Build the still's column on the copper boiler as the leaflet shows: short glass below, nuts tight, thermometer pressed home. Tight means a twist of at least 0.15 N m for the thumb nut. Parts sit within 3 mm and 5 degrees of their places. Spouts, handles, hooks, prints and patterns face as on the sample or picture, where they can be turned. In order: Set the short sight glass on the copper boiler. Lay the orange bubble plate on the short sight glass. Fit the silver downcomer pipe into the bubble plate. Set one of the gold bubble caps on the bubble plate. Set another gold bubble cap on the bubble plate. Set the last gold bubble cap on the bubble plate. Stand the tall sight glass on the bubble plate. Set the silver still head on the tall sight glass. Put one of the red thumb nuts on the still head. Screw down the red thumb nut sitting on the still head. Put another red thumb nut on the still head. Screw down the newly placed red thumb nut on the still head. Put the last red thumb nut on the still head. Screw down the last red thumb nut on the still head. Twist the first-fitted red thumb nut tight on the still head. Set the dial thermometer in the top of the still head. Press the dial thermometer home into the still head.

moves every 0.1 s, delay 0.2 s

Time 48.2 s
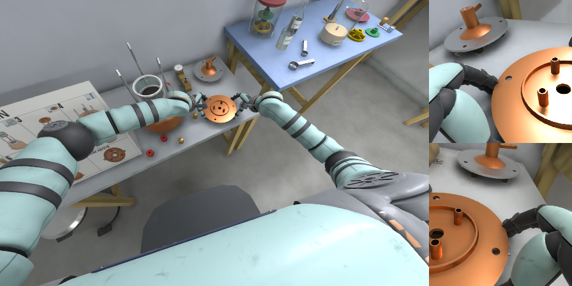C567 R529635354449586499497500600081t511487601i520585606m506590605e603599275 L497635353548588502504501400081t510512601i519415605m506411605e423576281 E484556

Lt508493502
hold
R496495498 L503495498
R496493498 L503494498i503510502
R496492498t505507502 L503492498
R496491498 L504491498
R496491498t502507502 L504490498
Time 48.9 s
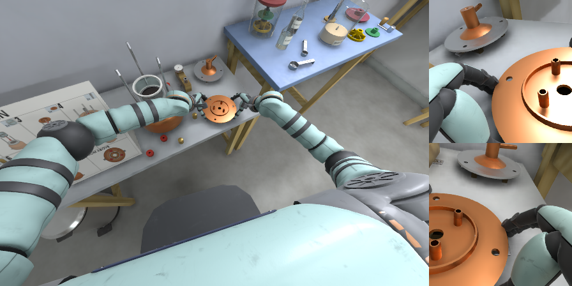C567 R529635353449586498497500600081t511487601i520584606m506590605e603598275 L497635352548588502504500400081t509511601i519416605m506411605e423576281 E484556

R496491498i502489502 L504490498
R496492498
L503494498
hold
Rt507506502
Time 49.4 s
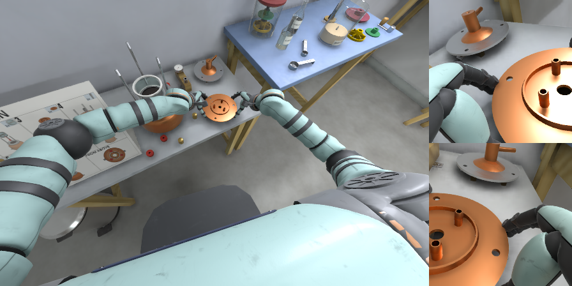C567 R529633353449586498497500600081t509488601i519584606m506590605e603598276 L497633353548588502504500400081t510511601i520415605m506411605e423574281 E484556

hold
Rt505506502
Ri503489502
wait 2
Ri504490502
R496494498 L503494498
R496490498 L503490498
R496486498i504489502 L503486497
R496484498 L504484497
